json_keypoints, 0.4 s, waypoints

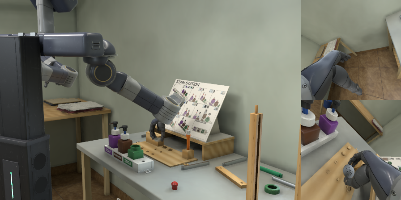R 567 -218 80, 1 0 -100, 34 94 0, 40, tips 15 18 124, 23 73 125, 6 73 126, -10 40 61, -21 40 55. L 543 458 328, 0 0 -100, -100 0 0, 96, tips 15 12 123, 21 -106 124, 4 -106 125, -13 -107 122, -28 -104 102. Base. Camera -936 -930 564, 88 44 -17, 45 -89 0
{"right": {"points": [566.2, -217.7, 200.4, 556.6, -246.2, 80.3, 577.2, -189.5, 80.4], "thumb": [15.4, 17.8, 124.4], "index": [23.4, 73.3, 125.3], "middle": [6.2, 72.9, 125.6], "ring": [-9.8, 40.3, 60.9], "little": [-21.2, 39.6, 55.2]}, "left": {"points": [543.4, 457.5, 448.3, 485.0, 457.6, 328.5, 601.0, 457.6, 328.1], "thumb": [15.1, 12.0, 123.1], "index": [21.1, -105.7, 124.2], "middle": [4.0, -106.2, 125.3], "ring": [-12.5, -106.9, 121.5], "little": [-28.1, -104.4, 102.2]}, "base": [0.0, 0.0, 0.000]}

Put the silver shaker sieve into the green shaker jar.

{"right": {"points": [483.5, -212.1, 256.9, 479.1, -234.4, 136.9, 488.7, -189.9, 137.0], "thumb": [15.6, 29.1, 122.7], "index": [23.4, 67.3, 124.3], "middle": [6.2, 66.2, 124.0], "ring": [-9.8, 41.3, 57.3], "little": [-21.3, 40.8, 52.6]}, "left": {"points": [542.6, 457.4, 448.7, 484.4, 457.5, 328.8, 600.4, 457.5, 328.6]}, "base": [0.0, -0.2, 0.000]}
